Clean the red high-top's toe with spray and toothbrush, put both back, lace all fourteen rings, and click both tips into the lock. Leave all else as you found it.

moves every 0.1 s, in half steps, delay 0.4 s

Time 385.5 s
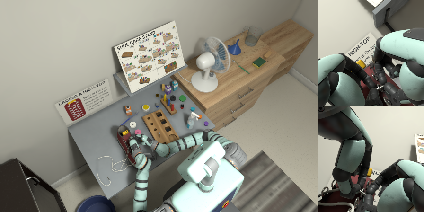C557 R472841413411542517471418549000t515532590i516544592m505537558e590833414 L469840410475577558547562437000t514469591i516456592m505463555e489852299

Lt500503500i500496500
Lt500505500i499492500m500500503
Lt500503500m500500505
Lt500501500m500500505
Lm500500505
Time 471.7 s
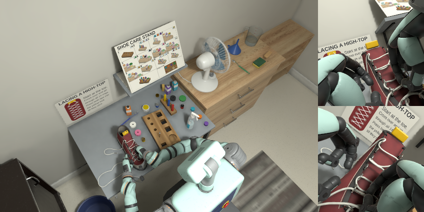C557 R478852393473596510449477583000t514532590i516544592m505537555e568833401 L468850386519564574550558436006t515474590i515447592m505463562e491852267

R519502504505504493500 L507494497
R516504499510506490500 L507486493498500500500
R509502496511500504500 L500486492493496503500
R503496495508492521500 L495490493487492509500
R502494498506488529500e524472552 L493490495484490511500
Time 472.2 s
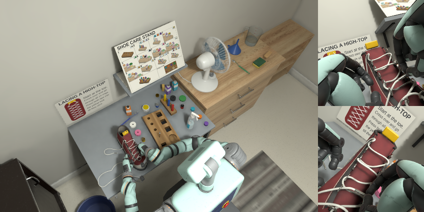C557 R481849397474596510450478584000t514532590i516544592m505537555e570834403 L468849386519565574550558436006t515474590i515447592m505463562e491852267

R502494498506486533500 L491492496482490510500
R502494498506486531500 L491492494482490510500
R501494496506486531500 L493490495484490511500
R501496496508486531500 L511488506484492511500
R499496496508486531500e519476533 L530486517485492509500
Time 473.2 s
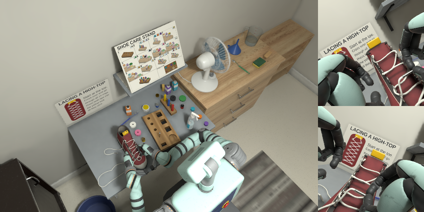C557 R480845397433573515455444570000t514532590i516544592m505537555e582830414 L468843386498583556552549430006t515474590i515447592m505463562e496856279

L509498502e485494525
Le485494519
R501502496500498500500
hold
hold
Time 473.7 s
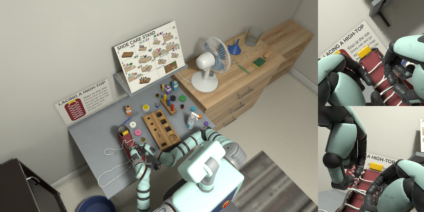C557 R478843396417555510463432563000t514532590i516543592m505537555e587829417 L475839391490588547553545428006t515474590i515447592m505463562e496856291

R504500497 L507510503501498496500e484494513
L507518507503496493500e482494512
L505520507e476492511
L503518506502498500500e471492510
L503510504e476492513
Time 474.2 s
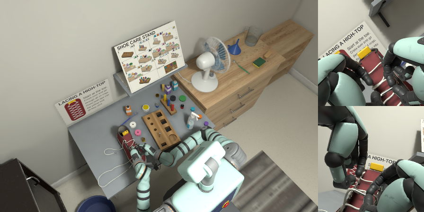C557 R478844396417555510462432562000t514532590i516544592m505537555e587829417 L475840391490588547554545428006t515474590i515447592m505463562e496856291

hold
hold
hold
Lt499496500i500506499
hold
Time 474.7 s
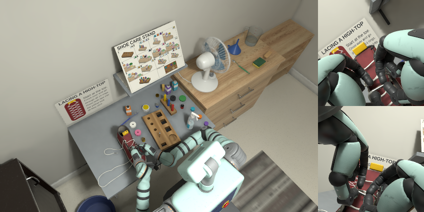C557 R479843396417555510462432562000t514532590i516544592m505537555e587829417 L475843393491587549556545430006t515474590i515447592m505463562e494855290

Lt500496500
Lt500497500i500505500
Li500504500
Lt500497500i500504500
Lt500496500
Lt500500499i500501499
Lt501499498i501503498m500500498
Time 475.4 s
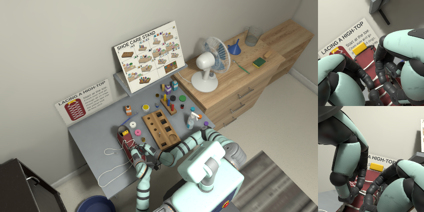C557 R479843396417555510462432562000t514532590i516544592m505537555e587829417 L475843393491587549556545430000t514470590i516453591m505463562e494855290

Lm500500497
Lt501497499i501504499
Li500503499m500500497
hold
Lt500497499
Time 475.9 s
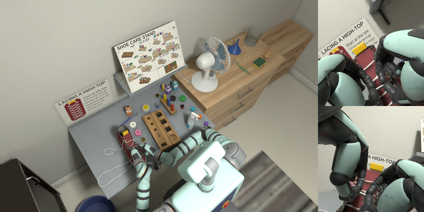C557 R479843396417555510462432562000t514532590i516544592m505537555e587829417 L476843393491587549556545430000t514469590i516456592m505463562e494855290

hold
Rt501502499i501498499
Rt500501500i500499500
Rt500499500i500501500
Rt500498500i500502500
Rt500497500i500503500
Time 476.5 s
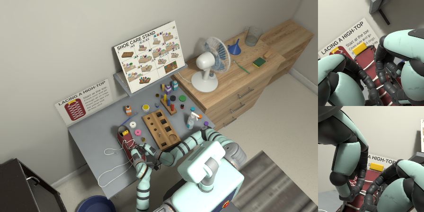C557 R479843396417555510462432562000t514532590i516544592m505537555e587829417 L475843393491587549556545430000t515469590i516456592m505463558e494855290

Rt500496500i499504500
Rt500495500i499508500m500499503
Rt500497500m500500502
Rm500498504
Rm500500505
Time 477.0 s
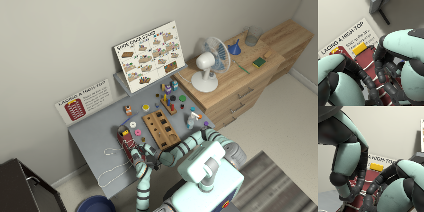C557 R479843396417555510462432562000t515530590i516545592m505537555e587829417 L476843393491587549556545430000t515469591i516456592m505463558e494855290

R505506503500500502500m500500505 L500506500496500499500
R513512514501498506500 L497512505491500496500
R516520521502496510500 L496520511484498493500e478488543
R513526524501492514500 L493528516477498488500e463480552
R509522517500492512500e509500502 L492526514480498490500e462480546
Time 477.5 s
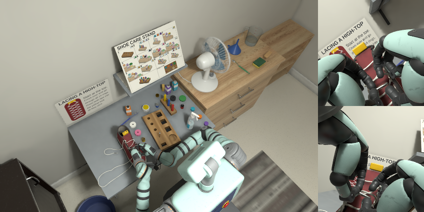C557 R479843396417555510462432562006t514526590i515553592m505536559e587829417 L476843393491587549556545430000t515469591i516456592m505463558e494855290

R505512505e500502498 Le474486532
hold
L503500495
hold
L504502497498500500500
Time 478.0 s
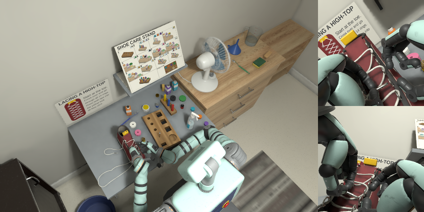C557 R481848402412547506466428560007t514526590i515553592m505536562e593829418 L473849396498594535560529426000t515469591i516456592m505463558e490853297

hold
R500500500
hold
hold
hold
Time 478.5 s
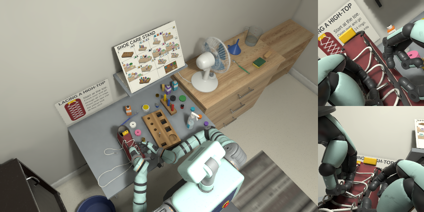C557 R481848402412546506466428560007t514526590i515553592m505536562e593830418 L473849396498594534561528426000t515469591i516456592m505463558e489853297

L504500499507502507500
R502502498498500498500e493502497 L504500499517504513500
R501502496497498496500e497506494 L503500495519506515500
Re495502495 L506500497517506513500
R502504498498500498500 L506504501510502508500
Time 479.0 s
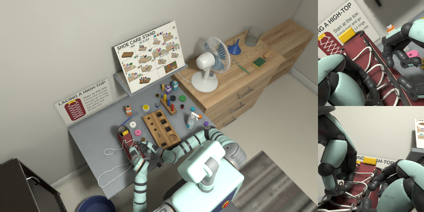C557 R481848402412546506466428560007t514526590i515553592m505536562e593830418 L473849396497594534560529426000t515469591i516456592m505463558e490853297

R498506500 L509506504
R496508501498500498500 L512504508
R498508498 L512502508
R498506498500498498500 L511504506
R498506498 L511504506
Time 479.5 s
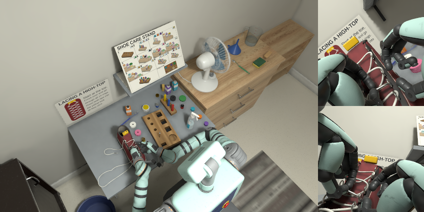C557 R481849402413548504464430562007t514526590i515553592m505536562e594831416 L474849397489588546554544428000t515469591i516456592m505463558e488853290

L509502502
hold
hold
R501502496t500502500i500497500
Rt500505500i500495500
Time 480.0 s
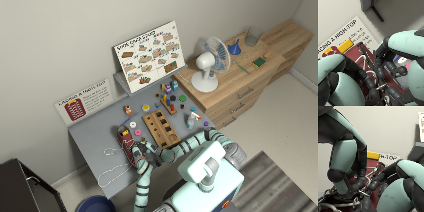C557 R479851402413550503463431562007t514526590i515553592m505536562e593831416 L476850399489588546554544428000t515469591i516456592m505463558e490853292

Ri500495500
Ri500494500
Rt500502500i501494500
Rt500502500i501494499
Rt500503500
Rt500499500i500499499
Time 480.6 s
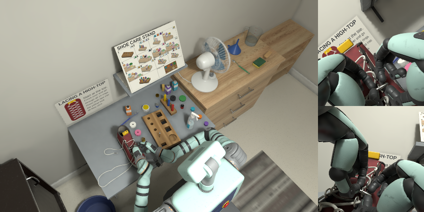C557 R479851402413550503463431562000t514530590i515549592m505536562e593832416 L476850399489588546554544429000t515469591i516456592m505463558e490853292

Rt500502498i500497498
Rt501503498i501496498m500500497
Rt501503498
Rt501503498
Rm500500497
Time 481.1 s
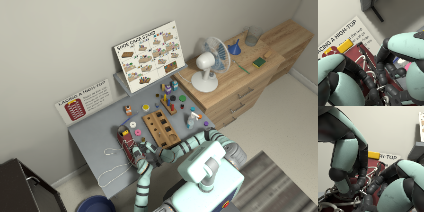C557 R479851402413550503463431562000t514531591i516545592m505536562e593832416 L476850399489588546554544428000t515469591i516456592m505463558e490853292

Rt500503499
Rt500501500i500497499m500500497
hold
Rm500501500 Lt500499499i500500499m500500501
Rt500502499m500500501 Lt500502499i499495499m500500502
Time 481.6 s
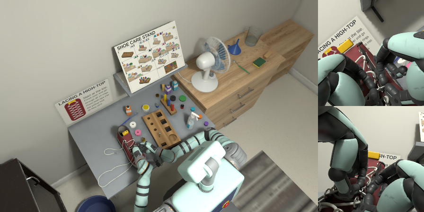C557 R479851402413550503463431562000t515532590i516544592m505537558e593832416 L476850399489588546554544429000t514469591i516457592m505463558e490853292

Lt500505500i499491500
Lm500500502
Lm500500502
Li500498500
Lm500500502
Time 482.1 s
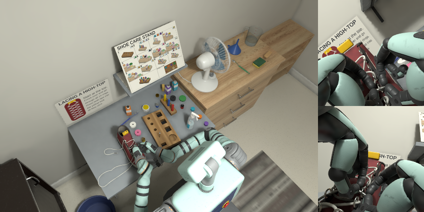C557 R479851402413550503463431562000t515531590i516544592m505537557e593832416 L476850399489588546554544429000t514470590i516454591m505463559e490853292

R504500497500502498500
R508500500504506491500 L503496493
R511500504511510486500 L502490489
R511500504510508488500 L499486484
R509500502507506493500 L496484480
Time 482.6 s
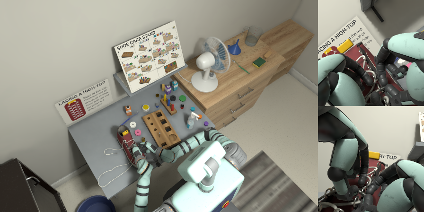C557 R479851402413550503463431562000t515531590i516543592m505536557e593832416 L476850399489588546554544429006t514474591i515447592m505463562e490853292

R509502502505506493500 L496484480
R508502500505504493500 L497486482
L500492488
hold
hold
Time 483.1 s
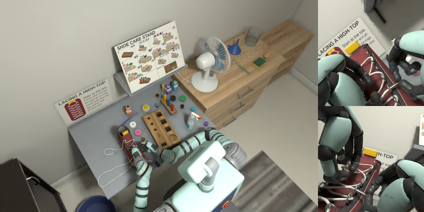C557 R482851404419558513460431560000t515531590i516543592m505536557e594831416 L475846396489588546554544429006t514474591i515447592m505463562e489853291

hold
R509498513
R515496524e502478522
R516496519e502478520
R516500511502502500500e500486512
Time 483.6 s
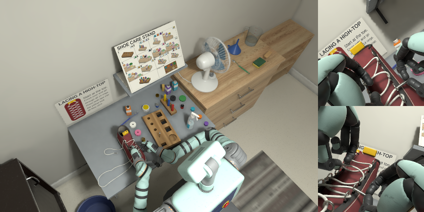C557 R482851405421559515459431560000t515531590i516543592m505536557e594831416 L475844394489588546554544429006t514474591i515447592m505463562e489853290

R515500501505506493500 L502500498
R511498494509508486500 L502500498502502500500
R507494493511512484500 L506498501508508490500
R505492493513516483500 L511496504513514481500
R502490491513518485500 L511494506514516477500
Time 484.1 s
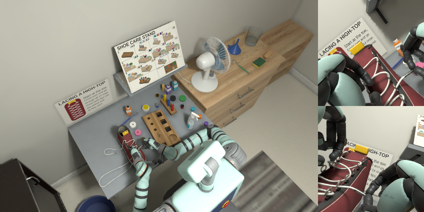C557 R486850409422560516459431560000t515531590i516543592m505536557e597829419 L475844394489588546554544428006t514474591i515447592m505463562e489853290

R502490491511518486500 L511492506515518475500
R503490493511518484500 L512494508516518477500e459480500
R503488493513518483500 L514498509516516477500e462482503
R503488493515520483500 L515502513514514479500
R503488493515522481500 L514508520512514479500
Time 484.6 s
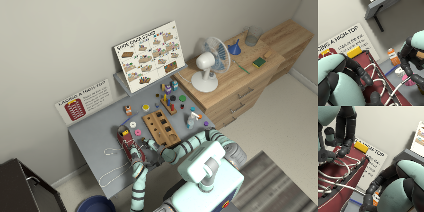C557 R487848409435568533457431558000t515531590i516543592m505536557e594831417 L477843396507583555553543427006t514474591i515447592m505463562e486852288

R504490491515522481500e454504474 L515510524512516479500
R505490493515520481500 L514508522513514481500
R503494495510512488500 L510506510508508488500
hold
R504500497
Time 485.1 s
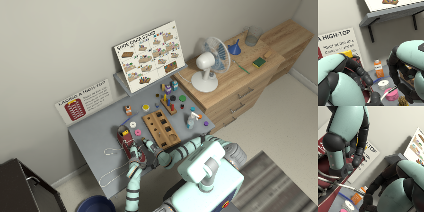C557 R488845408455572552456431558000t515532590i516543592m505536557e586837409 L481843401532571562551542425006t514474591i515447592m505463562e480850285

hold
L506502499
L509506504505504495500
L516512511508508490500
L516514511507506493500
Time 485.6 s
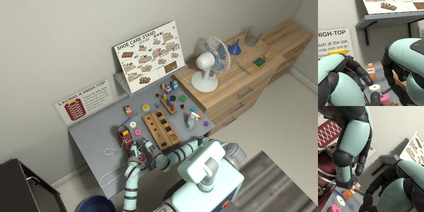C557 R489844408464572560456431557000t515532590i516543592m505536557e581838404 L482843403540566564551542425006t514474591i515447592m505463562e478849285

L514512509
L511506506
hold
hold
L504502497500500498500
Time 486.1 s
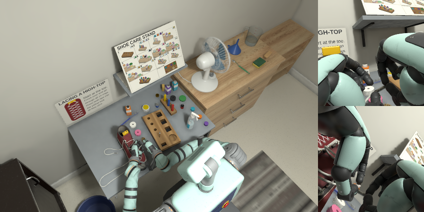C557 R489844408464572560456431557000t515532590i516543592m505536557e581838404 L484845406546561565550543425006t514474591i515447592m505463562e477848286

hold
Lt500497500i500503500
Lt500495500i500505500
Li500505500
Li500505500
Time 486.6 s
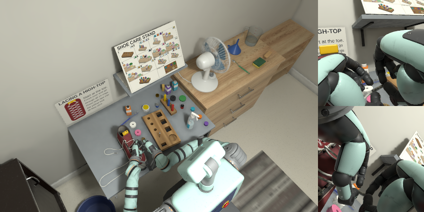C557 R489844408464572560456431557000t515532590i516543592m505536557e581838404 L485846406546560565550542425006t514474591i515447592m505463562e478849286

Lt500497500i501505500
Li501505500
Lt500496500
Lt500496500i500503499
Lt500499498
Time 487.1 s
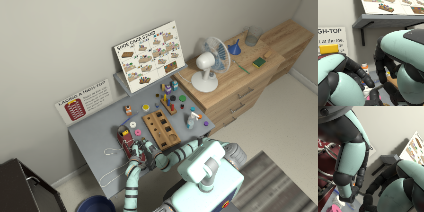C557 R489844408464572560456431557000t515532590i516543592m505536557e581838404 L485846406546560565550542425000t514470591i515453592m505463562e478849286

Lt501497497i501505497m500500497
hold
Lt501495498i501505497
Lm500500497
hold
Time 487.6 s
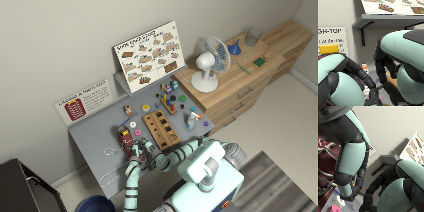C557 R489844408464572560456431557000t515532590i516543592m505536557e581838404 L485846406546560565550542425000t514468591i516456593m505463562e478849286

hold
Rt500501500i500499499 Lm500500497
Rt501500500i500499500
Rt500499500i500501500
Rt500498500i500502500
